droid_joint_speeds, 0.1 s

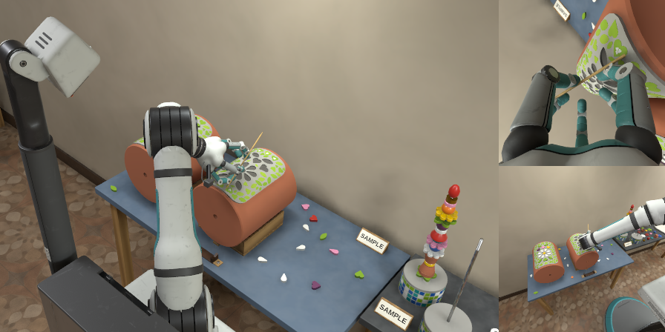R joints -49 31 99 -66 58 22, 598 324 290, 71 -37 -60, 39 92 -11, 49, tips 0 -18 142, 38 -1 145, 23 33 146, -23 33 146, -38 1 144. Torso joints 649. Base. Camera -403 -521 1298, 62 50 -61, 65 -76 4

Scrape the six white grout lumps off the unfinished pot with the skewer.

[0.04, -0.07, 0.15, -0.06, -0.06, 0.07, 0.78, 0.000, 0.000, 0.000, 0.000, 0.000, 0.000, 0.000, 0.000, 0.000, 0.000, 0.000, 0.000, 0.000, 0.000, 0.000, 0.000, 0.000, 0.000, 0.00]
